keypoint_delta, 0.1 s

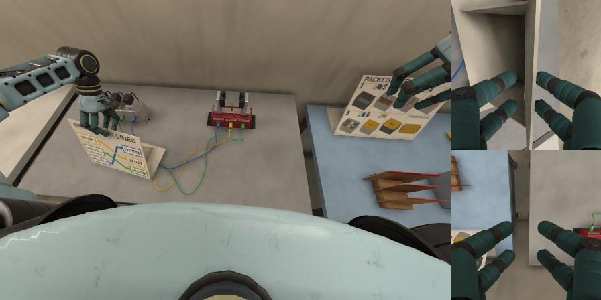R 384 238 238, 0 100 0, -100 0 7, 24, tips 19 -20 131, 19 20 131, -19 20 131, -19 -20 131. L -441 470 305, -14 87 -46, -25 -49 -84, 18, tips 19 16 130, 19 -17 131, -19 -17 131, -19 16 131. Base. Camera 1508, 0 90 43, 100 0 0

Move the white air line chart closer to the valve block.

R500500500505500499496500500t500501499i500500500m500500500r500500500 L503485507496493489503506512t500507501i500494500m500494500r500507500 B500500500
